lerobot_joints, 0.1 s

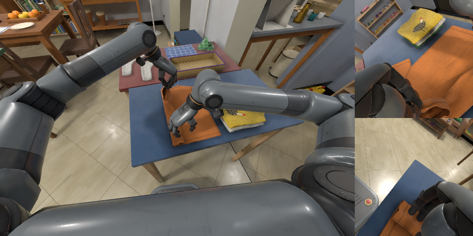R joints 51 67 -53 140 94 -69 -18, 358 -63 59, -5 -17 -98, -15 98 -16, 41, tips 16 18 123, 26 76 125, 6 75 125, -15 76 121. L joints 72 41 -55 92 95 -77 -28, 577 -3 124, 0 14 -99, -1 99 14, 0, tips 17 -46 121, 24 -54 124, 6 -57 124, -13 -51 121. Torso joints 535. Camera 122 -8 499, 57 -6 -82, -10 -99 0
{"right_j1.pos": 50.8, "right_j2.pos": 67.0, "right_j3.pos": -52.7, "right_j4.pos": 140.0, "right_j5.pos": 93.6, "right_j6.pos": -69.5, "right_j7.pos": -18.3, "right_grip.pos": 43, "right_thumb_x.pos": 16.3, "right_thumb_y.pos": 18.1, "right_thumb_z.pos": 123.3, "right_index_x.pos": 26.2, "right_index_y.pos": 75.7, "right_index_z.pos": 124.7, "right_middle_x.pos": 5.6, "right_middle_y.pos": 75.5, "right_middle_z.pos": 124.6, "right_ring_x.pos": -15.2, "right_ring_y.pos": 75.9, "right_ring_z.pos": 121.1, "left_j1.pos": 72.2, "left_j2.pos": 40.9, "left_j3.pos": -54.6, "left_j4.pos": 92.1, "left_j5.pos": 94.8, "left_j6.pos": -76.9, "left_j7.pos": -27.5, "left_grip.pos": 0, "left_thumb_x.pos": 16.8, "left_thumb_y.pos": -45.6, "left_thumb_z.pos": 120.9, "left_index_x.pos": 24.1, "left_index_y.pos": -53.8, "left_index_z.pos": 123.8, "left_middle_x.pos": 5.6, "left_middle_y.pos": -56.6, "left_middle_z.pos": 123.9, "left_ring_x.pos": -12.9, "left_ring_y.pos": -51.0, "left_ring_z.pos": 121.1, "t1.pos": 535.4}

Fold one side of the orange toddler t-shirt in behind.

{"right_j1.pos": 50.9, "right_j2.pos": 67.0, "right_j3.pos": -52.7, "right_j4.pos": 140.0, "right_j5.pos": 93.6, "right_j6.pos": -69.5, "right_j7.pos": -18.3, "right_grip.pos": 43, "right_thumb_x.pos": 16.5, "right_thumb_y.pos": 18.4, "right_thumb_z.pos": 123.4, "right_index_x.pos": 26.1, "right_index_y.pos": 75.8, "right_index_z.pos": 124.7, "right_middle_x.pos": 5.6, "right_middle_y.pos": 75.5, "right_middle_z.pos": 124.6, "right_ring_x.pos": -15.0, "right_ring_y.pos": 75.3, "right_ring_z.pos": 121.1, "left_j1.pos": 67.0, "left_j2.pos": 46.9, "left_j3.pos": -51.0, "left_j4.pos": 97.8, "left_j5.pos": 95.7, "left_j6.pos": -72.9, "left_j7.pos": -25.4, "left_grip.pos": 0, "left_thumb_x.pos": 19.2, "left_thumb_y.pos": -56.2, "left_thumb_z.pos": 116.6, "left_index_x.pos": 23.2, "left_index_y.pos": -45.3, "left_index_z.pos": 120.2, "left_middle_x.pos": 5.6, "left_middle_y.pos": -51.5, "left_middle_z.pos": 121.7, "left_ring_x.pos": -13.0, "left_ring_y.pos": -50.9, "left_ring_z.pos": 121.2, "t1.pos": 535.4}
